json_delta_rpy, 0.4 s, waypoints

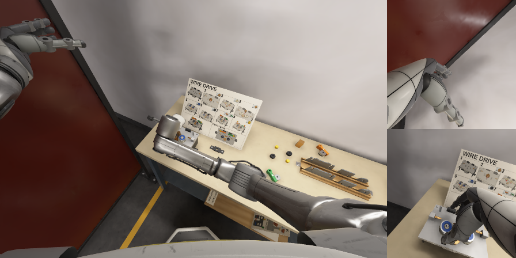R 644 86 144, 19 30 -94, 84 -55 0, 52, tips 11 7 136, 20 98 138, 5 53 107, -11 43 71. L 552 291 635, 83 -56 -10, -56 -82 -7, 104, tips 9 10 133, 25 -112 135, 6 -113 135, -11 -113 131. Base. Camera 131 -1 781, 62 -3 -78, -5 -100 0

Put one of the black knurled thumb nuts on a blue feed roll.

{"right": {"grip": 1.00, "thumb": {"thumb_x": -2.2, "thumb_y": -17.3, "thumb_z": -2.5}, "index": {"index_x": 6.2, "index_y": 14.3, "index_z": -3.3}, "middle": {"middle_x": 1.1, "middle_y": 60.6, "middle_z": 28.3}, "ring": {"ring_x": 0.0, "ring_y": 0.0, "ring_z": 0.1}}, "left": {"position": {"x": -0.2, "y": -0.2, "z": 0.1}, "rotation": {"roll": 0.1, "pitch": 0.0, "yaw": 0.0}}}
